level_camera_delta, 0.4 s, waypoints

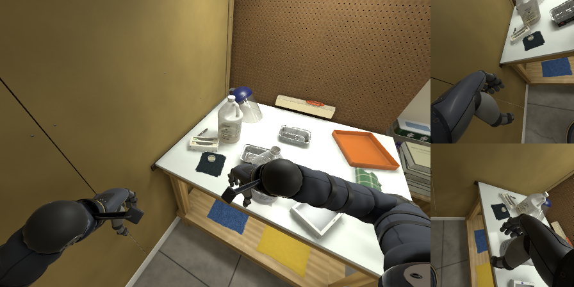R 74 467 295, 0 100 0, -38 0 93, 60, tips 15 9 124, 21 84 125, 4 84 126, -13 85 122, -27 87 110. L -236 465 219, 0 100 0, 11 0 -99, 60, tips 15 -10 124, 21 -84 125, 4 -84 125, -13 -85 122, -28 -87 109. Base. Head -14 42. Camera 1618, 0 67 74, 100 0 0

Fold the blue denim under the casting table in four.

R500500499500500501501t500500500i500501500m500501500r500500500l500499500 L499499499500501499501t500501500i500500500m500500500r500500500l500501500 B500500377 E499500
